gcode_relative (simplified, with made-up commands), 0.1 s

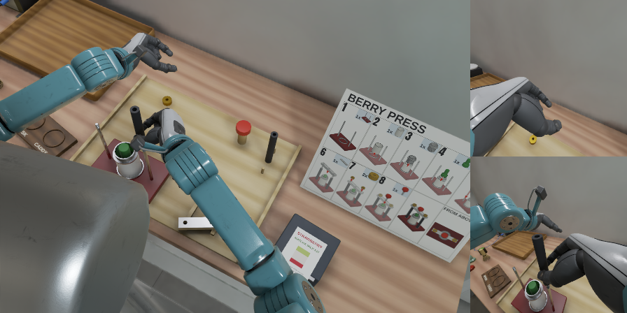R 398 196 234, -15 73 -67, 98 19 0, 5, tips 16 34 125, 16 61 126, 7 45 62. L 605 267 225, 54 -54 -65, -71 -70 0, 19, tips 15 -23 124, 15 -71 125, 7 -43 74. Camera 50 -179 960, 47 21 -86, 49 -87 5

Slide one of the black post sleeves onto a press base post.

T1 G91 G1 X0.0 Y0.1 Z-2.2 A0.0 B0.0 C0.0 S0.0
